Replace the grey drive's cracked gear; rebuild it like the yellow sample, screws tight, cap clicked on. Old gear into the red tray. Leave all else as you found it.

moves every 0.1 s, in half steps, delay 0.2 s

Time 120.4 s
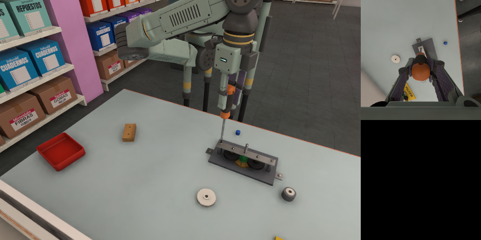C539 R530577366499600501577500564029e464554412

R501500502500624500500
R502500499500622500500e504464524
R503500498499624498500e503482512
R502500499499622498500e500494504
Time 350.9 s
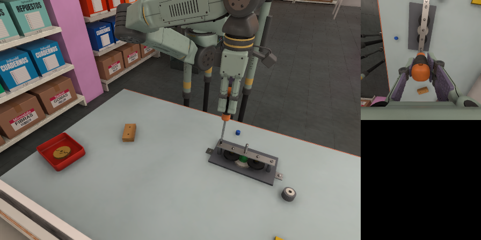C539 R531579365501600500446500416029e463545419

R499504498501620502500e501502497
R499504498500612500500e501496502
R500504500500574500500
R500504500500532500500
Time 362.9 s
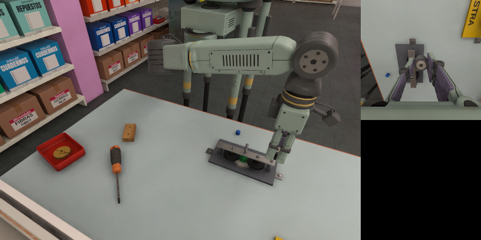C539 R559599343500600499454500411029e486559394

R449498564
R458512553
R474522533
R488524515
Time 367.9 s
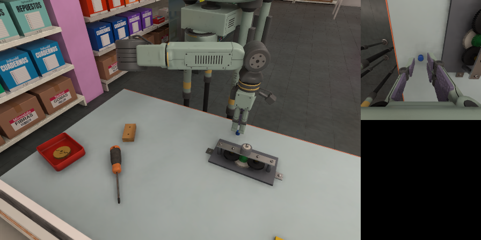C539 R552620391500600500454500411029e463564408

R500532500
R500524500
hold
hold
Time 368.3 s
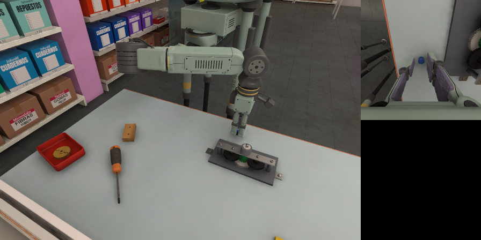C539 R552625391500600500454500411029e463567407

R500498500500500500471
hold
R500500500
hold
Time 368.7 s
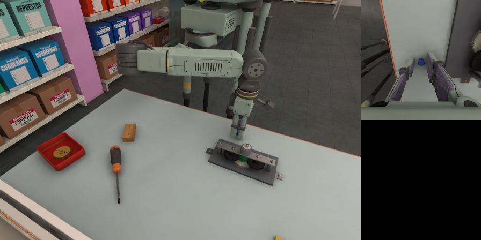C539 R552626391500600500454500411026e463567407

hold
hold
hold
hold
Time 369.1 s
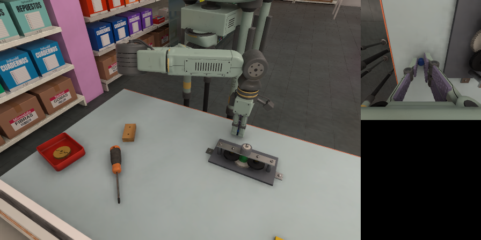C539 R552626391500600500454500411013e463567407

hold
hold
R500492500
R500478500
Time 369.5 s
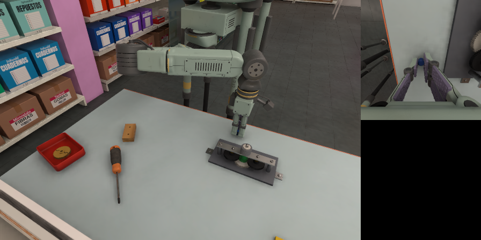C539 R552626391500600500454500411013e463567407

R498448494e504484502
R497420485e508472505
R496406464e516466502
R495410444
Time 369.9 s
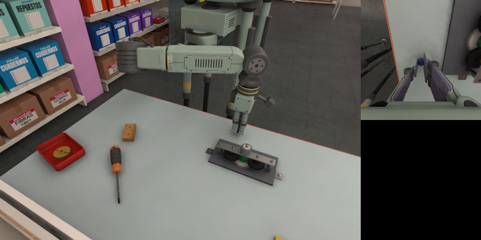C539 R552618390501600500454500411013e463563408

R492428429
R490454430
R494476442
R494488454
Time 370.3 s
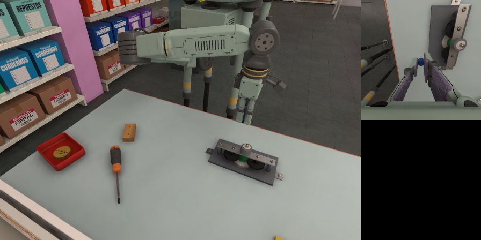C539 R550602378501600500454501411013e467559407

R491490439
R489494421
R491510427
R495524448
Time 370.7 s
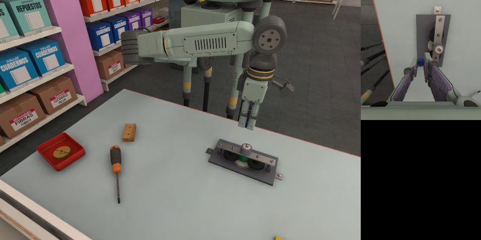C539 R549599366500600500454501411013e470559404

R498524475
R499518491
hold
hold
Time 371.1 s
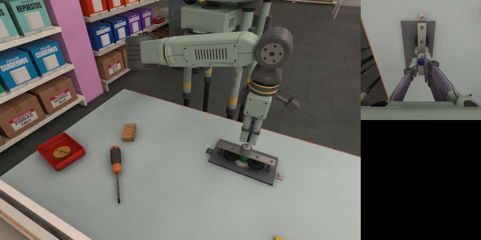C539 R548603357500600500454500411013e472561402

R501500502
hold
hold
hold
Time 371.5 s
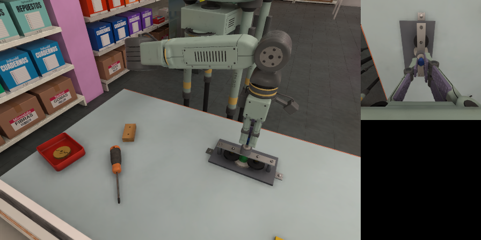C539 R548603357500600500454500411013e471561402

R499502498
R499506498
R500510500
R500514500
R500518500
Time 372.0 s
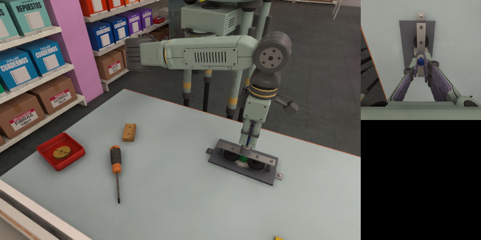C539 R548604357500600500454500411013e471562402

R500522500
R500522500
R500526500
R500534500
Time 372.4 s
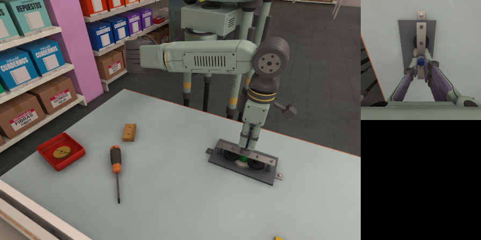C539 R548607357501600499454500411013e471563402

R500540500
hold
R500530500
hold
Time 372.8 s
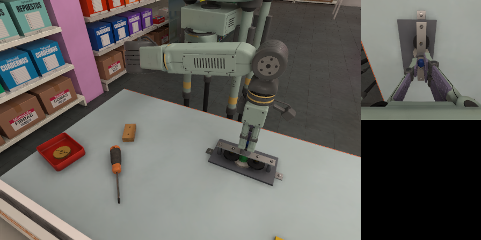C539 R548608357500600499454499411012e471563402

hold
R500522500
R500514500
R500506500
R500500500501500502512
R500498500
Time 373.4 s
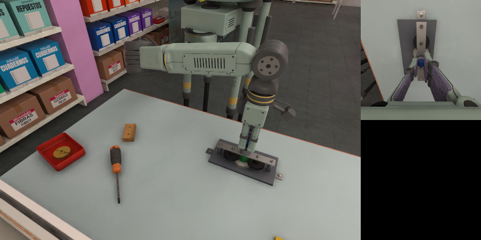C539 R548608357500600500454500411012e471563402

R500498500500500500500
hold
R500498500
R500486500
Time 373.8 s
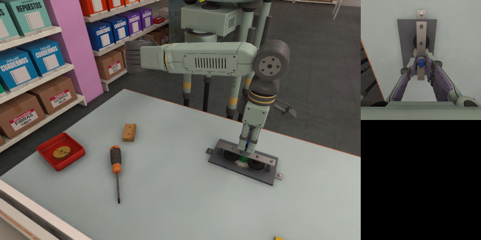C539 R548608357500600500454500411024e471563402

R500476500
R498476497
R498484494
R498492494
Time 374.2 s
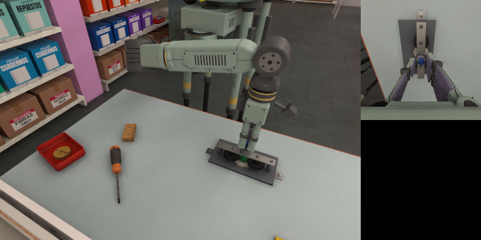C539 R548605357500600500454500411024e471561402

hold
hold
R500500500500500500476
hold
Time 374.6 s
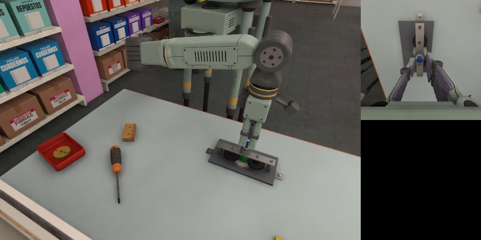C539 R547603356500600500454500411024e472561402

hold
hold
hold
hold
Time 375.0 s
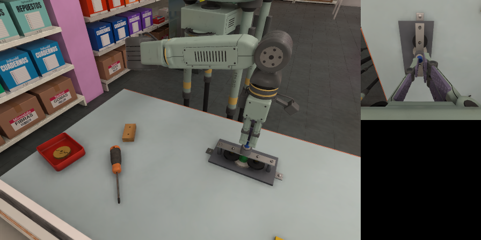C539 R547603356500600500454500411001e472561402

R500502500
R500506500
R500512500
R500516500
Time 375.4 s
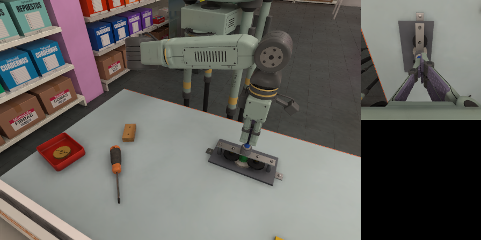C539 R547604356500600500454500411000e472561402

R500516500
R500522500
R500530500
R500536500
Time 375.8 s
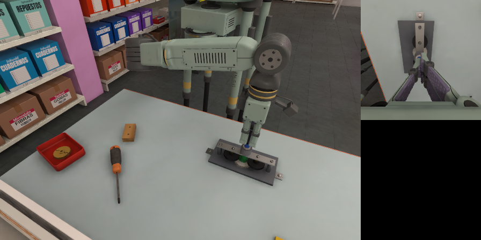C539 R547605356500600499454499411000e471561402

R499540498
R499540498
hold
hold
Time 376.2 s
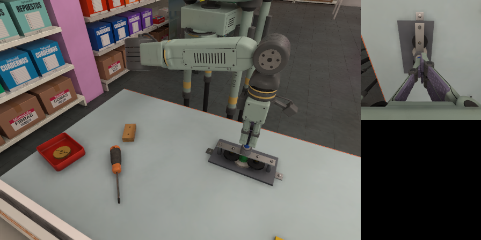C539 R547605356500600499454499411000e471562402

R500530500
R500520500
R500506500
R500494500
R502490503
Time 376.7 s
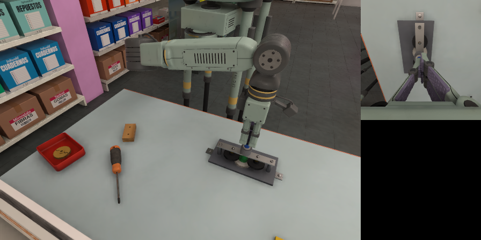C539 R547605356500600500454500411000e471562402

R503490508500500500524
hold
hold
hold
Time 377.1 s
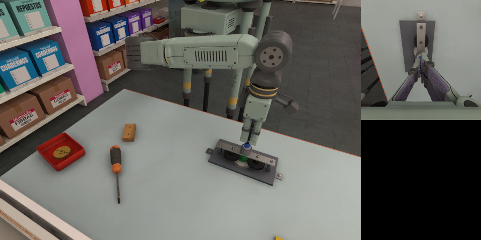C539 R548603357500600500454500411004e472561402

hold
hold
hold
R502506499
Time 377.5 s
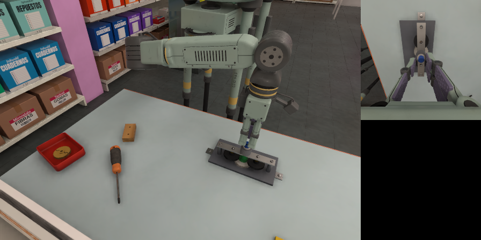C539 R548603357500600500454500411024e472560402

R500514500e498512497
R500518500e497516495
R500518500
hold
hold
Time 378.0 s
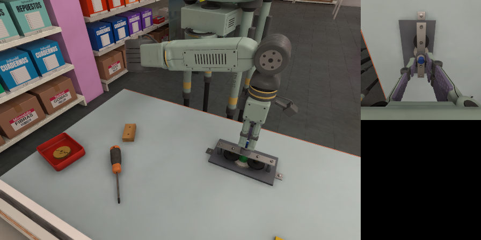C539 R548606357500600500454500411024e471563401

hold
R500502500500500500476
hold
hold
hold
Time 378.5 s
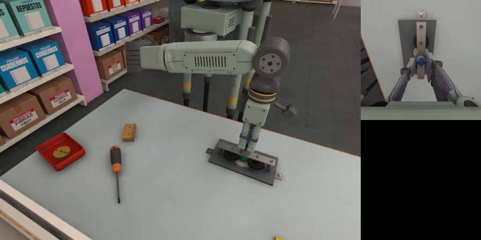C539 R548607357500600500454500411022e471563401

hold
hold
hold
hold
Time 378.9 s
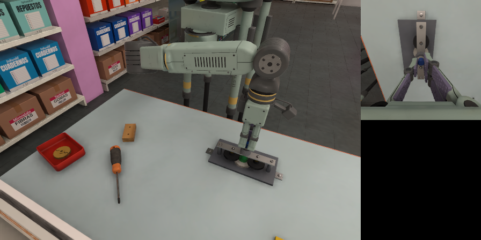C539 R548607357500600500454500411013e471563401

hold
hold
R500496500
R500494500
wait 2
R500494500500500500516
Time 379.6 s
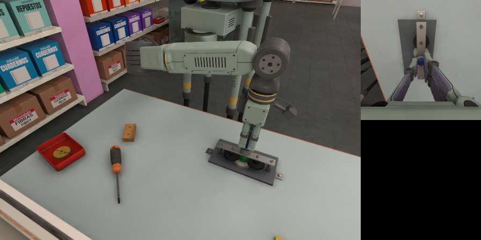C539 R548607357500600500454500411012e471563401

hold
hold
hold
hold
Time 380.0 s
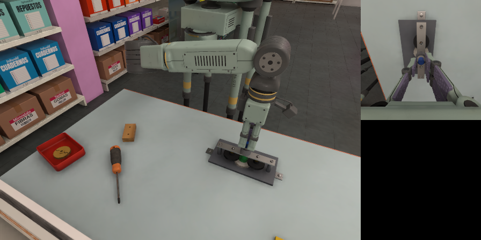C539 R548606357500600500454500411028e471563401

hold
R500490500
R500474500
R506450498
R515426493
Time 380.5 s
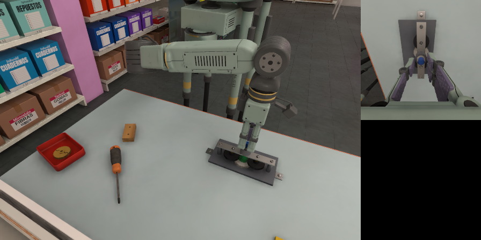C539 R548605357500600500454500411029e472562402

R532414484
R552418474
R559432469
R550454475
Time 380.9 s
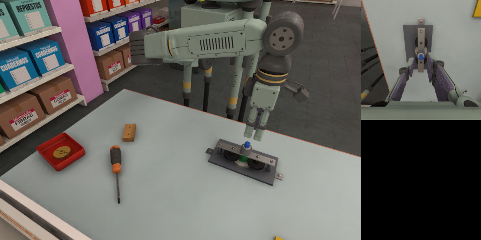C539 R552590355500600500454501411029e481554399

R530476483
R512490492497500499500
hold
hold
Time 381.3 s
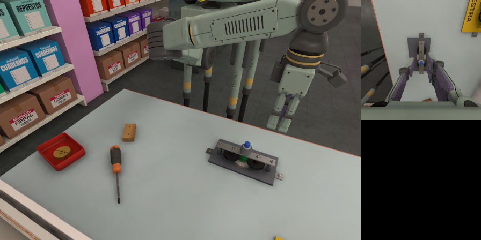C539 R561581350500600501454501411029e490550397

hold
hold
hold
hold
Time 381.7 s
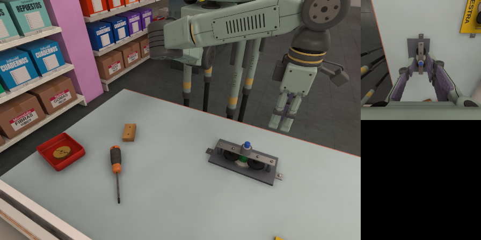C539 R561581350500600500454500411029e490550397

hold
hold
hold
hold
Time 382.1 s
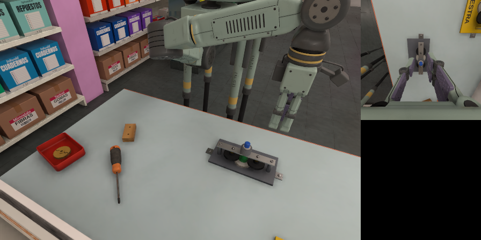C539 R561581350500600500454500411029e490550397

hold
hold
hold
hold
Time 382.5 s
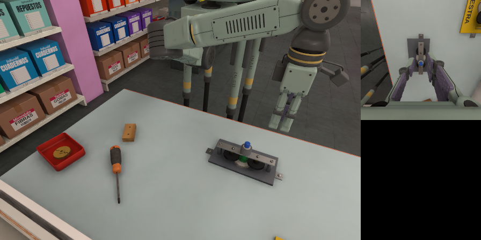C539 R561581350500600500454500411029e490550397

done
